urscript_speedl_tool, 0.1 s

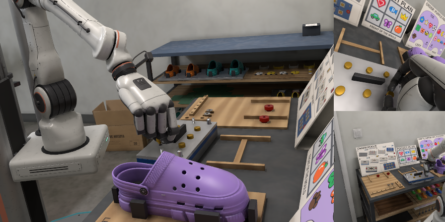R -61 375 870, 1 100 1, 65 0 -76, 1, tips 24 50 154, 26 82 156, 9 64 89, -14 61 80, -31 59 72. Base. Camera 1224, -4 31 95, 99 11 0

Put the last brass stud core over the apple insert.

speedl(in_tool([0.000, 0.000, 0.000, -0.04, 0.00, 0.00]), a=5)
rq_move(255)
set_thumb([0.000, 0.000, 0.000])
set_index([0.000, 0.000, 0.000])
set_middle([0.000, 0.000, 0.000])
set_ring([0.000, 0.000, 0.000])
set_little([0.000, 0.000, 0.000])
set_base([0.000, 0.000, 0.00])
